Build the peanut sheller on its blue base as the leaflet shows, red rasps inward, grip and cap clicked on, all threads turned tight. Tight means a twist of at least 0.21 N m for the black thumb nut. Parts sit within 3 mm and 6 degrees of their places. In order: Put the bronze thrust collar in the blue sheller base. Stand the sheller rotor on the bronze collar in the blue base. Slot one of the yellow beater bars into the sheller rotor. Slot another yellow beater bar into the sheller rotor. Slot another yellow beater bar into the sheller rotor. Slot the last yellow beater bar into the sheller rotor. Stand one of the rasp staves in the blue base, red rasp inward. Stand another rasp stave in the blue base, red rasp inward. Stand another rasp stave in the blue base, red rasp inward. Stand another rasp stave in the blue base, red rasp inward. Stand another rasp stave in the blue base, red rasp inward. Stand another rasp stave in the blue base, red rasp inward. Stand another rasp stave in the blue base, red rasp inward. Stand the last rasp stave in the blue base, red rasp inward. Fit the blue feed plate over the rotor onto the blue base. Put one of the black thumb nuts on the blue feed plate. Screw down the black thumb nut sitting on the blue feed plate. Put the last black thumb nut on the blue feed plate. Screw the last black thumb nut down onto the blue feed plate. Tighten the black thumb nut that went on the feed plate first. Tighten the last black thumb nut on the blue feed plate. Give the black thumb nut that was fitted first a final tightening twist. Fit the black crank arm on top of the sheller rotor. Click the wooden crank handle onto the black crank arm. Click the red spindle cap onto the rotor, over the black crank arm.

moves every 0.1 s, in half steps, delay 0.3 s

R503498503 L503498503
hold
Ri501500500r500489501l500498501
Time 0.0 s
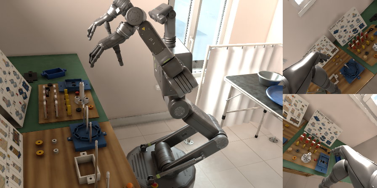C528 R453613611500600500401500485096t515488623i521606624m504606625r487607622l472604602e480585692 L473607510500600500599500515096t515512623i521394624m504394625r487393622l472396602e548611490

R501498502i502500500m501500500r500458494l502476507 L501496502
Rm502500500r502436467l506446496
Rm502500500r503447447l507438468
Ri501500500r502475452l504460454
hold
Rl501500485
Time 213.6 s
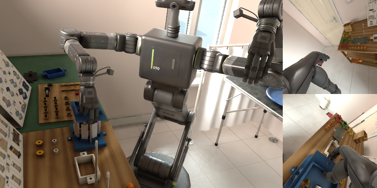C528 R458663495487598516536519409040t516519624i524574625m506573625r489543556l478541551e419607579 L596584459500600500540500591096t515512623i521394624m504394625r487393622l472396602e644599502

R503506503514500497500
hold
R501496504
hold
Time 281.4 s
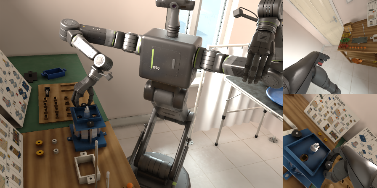C528 R444670530499600500416500446036t515522624i524572625m507572625r490541566l479539560e414602600 L596584459500600500540500591096t515512623i521394624m504394625r487393622l472396602e644600502

Rt500504500i500496500m500495500
Rt500499500i500496500m500495500
Ri500495500m500500499
Rt501512497i499495499m499494497r500500499l500500499
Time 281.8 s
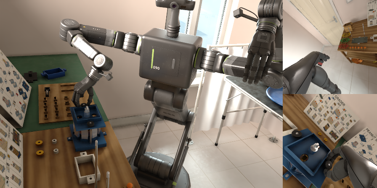C528 R444670530499600500416500447026t515526624i524567625m507566626r490541566l479539560e414602600 L596584459500600500540500591096t515512623i521394624m504394625r487393622l472396602e644600502

Rt502525492i498490496m499488494r500500497l500500497
Rt502530489i498488495m499486494
R499498503500504500500t502523493i498490497m500489496r500500497
R498498501500528500500i498489497m500489496r500500497l501501498e509488465
R498498501500554500500l501501498
R500498500500570500500r500500497l501501498
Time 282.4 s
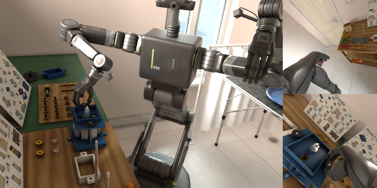C528 R444671530499600500415500447021t516528624i524564625m506564625r490541564l479539557e414602600 L596584459500600500540500591096t515512623i521394624m504394625r487393622l472396602e644600502

R500498500500574500500t502523492r500500497l500500498
R498498501500572500500e523496437
R499498503500568500500t503527490i498487495m499487494r500501497l500500498
R499498503500544500500t504530489i498486495m499485494l500501498
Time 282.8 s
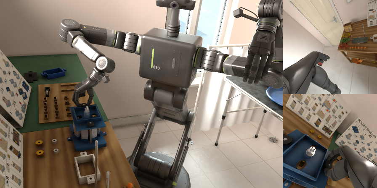C528 R444671530500600500403500475021t515528624i524564625m506564625r490541561l479540555e416601591 L596584459500600500540500591096t515512623i521394624m504394625r487393622l472396602e644599502

Rt504532487i498485494m499484493r500501498
R499498503500502500500r500501498l500501499
Rl500501499
Ri497486495r500501499
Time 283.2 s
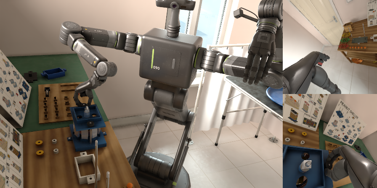C528 R444671530500600501402500519021t515528624i524564625m506564625r490541558l479540552e419601581 L596585459500600500540500592096t515512623i521394624m504394625r487393622l472396602e644600502

Rt502517495i498493498m500492497
Rt500499500i500499500m500499500r500500501l500499501
Ri500501500m500501500r500499501
Rt500499500i500501500m500501500
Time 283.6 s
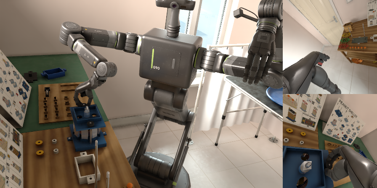C528 R444671530500600501402500520020t514529624i524564625m505563625r490542556l478542551e419601580 L596584459500600500540500591096t515512623i521394624m504394625r487393622l472396602e644600502

Rt500499500i500502500m500502500
Rt500498500i500503500m500503500
Rt500495500i500507500m501507500r500500502l501499502
Rt500495500i500505500m501506500r500498503l501499504
Rt501497500m501504500r500499506l501499503
Rr500499504
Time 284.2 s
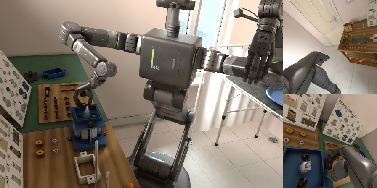C528 R444670530500600501402500520027t514525624i524567625m505566625r490541557l478541552e419601580 L596584459500600500540500591096t515512623i521394624m504394625r487393622l472396602e644600502

Rr500499503l500500502
Rt500501500r500500502
R499498503500478500500r500500502
R498498501500438500500l500500502
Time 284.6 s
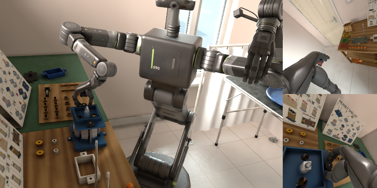C528 R444671530500600501402500520036t515521624i524572625m506572625r490540562l479540555e419601580 L596584459500600500540500591096t515512623i521394624m504394625r487393622l472396602e644600502

R499498503500406500500r500500502e473500577
R499498504500392500500l500500502
R499498504500412500500r500501501e476506592
R499498503498454501500
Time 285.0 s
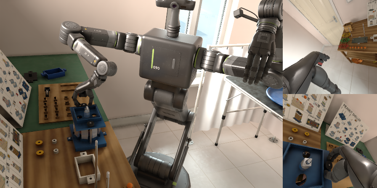C528 R444671530500600501400500502035t515522624i524572625m506572625r490540564l478540557e418601584 L596585459500600500540500591096t515512623i521394624m504394625r487393622l472396602e644600502

R500498500498486501500l501499501
hold
Rt500504500i500496500m500495500
hold
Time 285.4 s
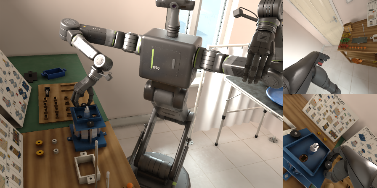C528 R444670531499600501415500447035t515522624i524572625m506572625r490540566l478540559e414601600 L595584459500600500540500591096t515512623i521394624m504394625r487393622l472396602e644600502

Rt500504500m500495500
Rt500504500i500496500m500495500
Ri500496500m500495500
Rt500499500i500496500m500495500
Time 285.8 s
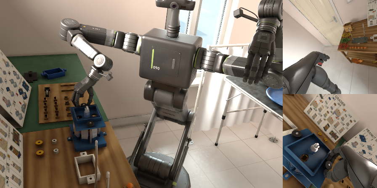C528 R444670530499600501416500446029t515525624i524569625m506568625r490540566l479539560e414602600 L596584459500600500540500591096t515512623i521394624m504394625r487393622l472396602e644600502

Rt500505499i499498500m500498499
Rt501518495i498493498m500492497r500500498l500500498
Rt503531489i498488496m500487494r500500497
Rt504534487i498485495m499485493l501500497
R500498500500514500500i498484495m499484493r499500497l501500497
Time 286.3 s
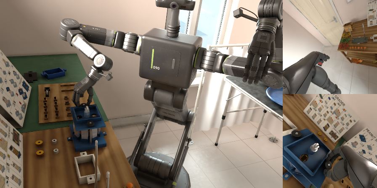C528 R444670530499600500416499447024t515525624i524565625m506564626r490540566l479539560e414602600 L596584459500600500540500591096t515512623i521394624m504394625r487393622l472396602e644600502

R500498500500542500500i497484494r499500497
R498498501500564500500l500500497
R498500501500572500500t503533486r500500497e521488430
R500498500500574500500
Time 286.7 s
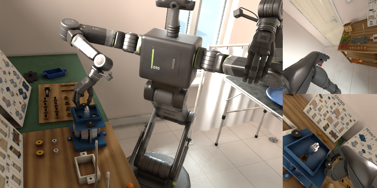C528 R444670530499600501414500449020t515529624i524565625m505563625r490540563l479539557e414601599 L596584459500600500540500591096t515512623i521394624m504394625r487393622l472396602e644600502

R498498501500574500500t504533486m500486493r500501497l500501498
R499498503500558500500
R499498503500530500500
Rr500501498l500501499
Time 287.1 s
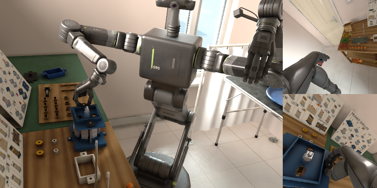C528 R444670530500600500400500494020t514529624i523564625m505562625r490540559l479539554e417600586 L596584459500600500540500591096t515512623i521394624m504394625r487393622l472396602e644599502

hold
hold
Rt505525491i499488496m500488495r500501499l500501499
Rt501509498i500496499m500496499r500500501l501500500
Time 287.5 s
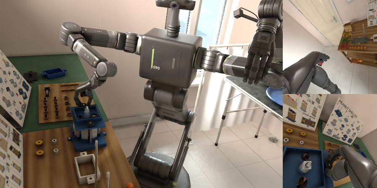C528 R444671530500600501402500520020t513529624i523565625m505563625r490541557l478540552e419601581 L596584459500600500540500591096t515512623i521394624m504394625r487393622l472396602e644599502

Rt500499500i500501500m500501500l500500501
Rt500499500i499502500m500501500r500499501l500499501
Rt500499500i499502500m500502500
Rt500499500i500502500m500502500
Rt500495500i500505500m500506500r500500501l501500501
Rt501494499i500505500m500507499r500500502l501499504
Rt502496500i500503500m501505500r500499506l501499503
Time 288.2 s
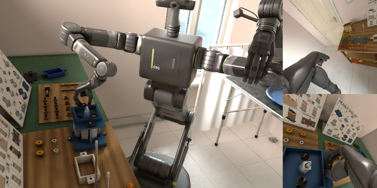C528 R444670530500600501402500520025t513526624i523567625m505565625r490541557l478540552e419601581 L596584459500600500540500591096t515512623i521394624m504394625r487393622l472396602e644599502

Rt502499500
Rr500500503l500500502
Rr500500502
R501500502500494500500r500500502
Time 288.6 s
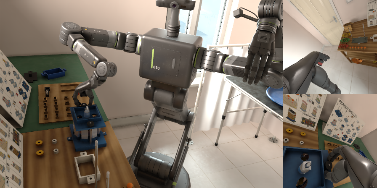C528 R444670530500600501402500520036t514521624i523571625m506572625r490540561l479539555e419601581 L596584459500600500540500591096t515512623i521394624m504394625r487393622l472396602e644599502

R498500501500458500500l500500502
R498498501500418500500r500500502e480494560
R499498504500396500500
R500498506500398500500l501500501
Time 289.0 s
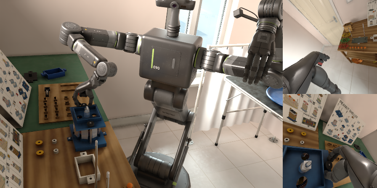C528 R444671530500600501401500516035t515522624i523571625m506572625r490540564l478539557e419601581 L596584459500600500540500591096t515512623i521394624m504394625r487393622l472396602e644599502

R499498504498432501500
hold
Rl500500501
Rt500502500i501498500m500497500
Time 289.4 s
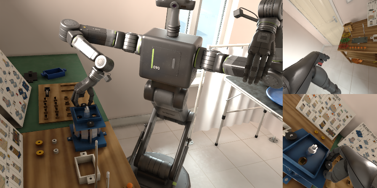C528 R444671531499600501413500451035t515521624i523571625m506572625r490540566l479539559e414601596 L596584459500600500540500591096t515512623i521394624m504394625r487393622l472396602e644600502

Rt500505500i501496500m500495500
Rm500495500
Rt500504500i500496500m500495500
Rt500504500i500496500m500495500
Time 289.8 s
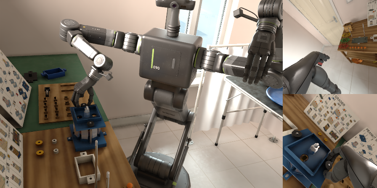C528 R444670530499600500416499446033t515522624i524570625m506570625r490540566l479539560e414602600 L596584459500600500540500591096t515512623i521394624m504394625r487393622l472396602e644599502

Rt499499500i500496500m500495500
Ri500498500m500499500
Rt501512497i499495499m500494497r500500499l500500499
Rt502525492i498490496m499489494r500500497l500500497
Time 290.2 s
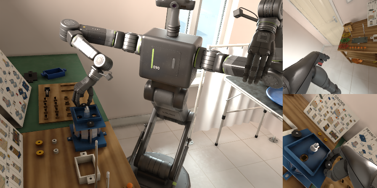C528 R444670530499600500415499447024t516526625i524566625m506564626r490540566l479539560e414602600 L596584459500600500540500591096t515512623i521394624m504394625r487393622l472396602e644599502

Rt503534486i497485494m499484492l501500497
R501498502500504500500t503532487r500500497
R500498500500528500500i498484495r500500497l501501497e506488468
R498498501500554500500
R500498500500570500500r500500497
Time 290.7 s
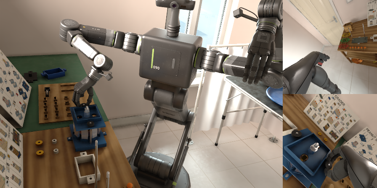C528 R444671530499600500415500447020t515529624i523565625m506563624r490540563l479539557e413603600 L596584459500600500540500591096t515512623i521394624m504394625r487393622l472396602e644599502

R500498500500574500500r500500497l500500498e521496430
R498498501500574500500
R498498501500568500500t506531488r500501497l500500498
R498498501500544500500
